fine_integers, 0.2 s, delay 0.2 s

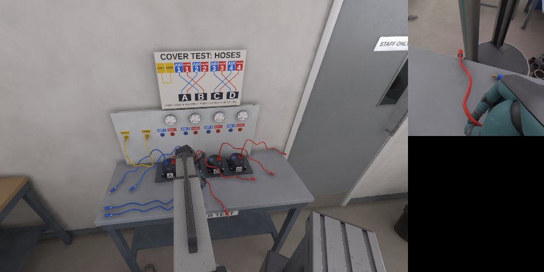R 280 -522 901, -20 -57 -80, -44 78 -45, 0, tips 16 40 122, 19 49 116, 6 37 87, -8 31 78, -18 32 70. Base. Head -64 35. Camera -9 90 1696, 35 -74 -58, -90 -43 0
28033,-52194,90075,5318,-26478,7782,0,1566,4000,12170,1920,4862,11635,597,3661,8722,-831,3118,7767,-1838,3233,7040,0,0,0,-11230,6149

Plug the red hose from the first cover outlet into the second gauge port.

27931,-52474,92075,5260,-26494,8017,0,1695,4909,11784,2016,3888,11106,621,3569,8708,-845,3117,7749,-1788,3291,7061,-1,6,1,-11228,6149
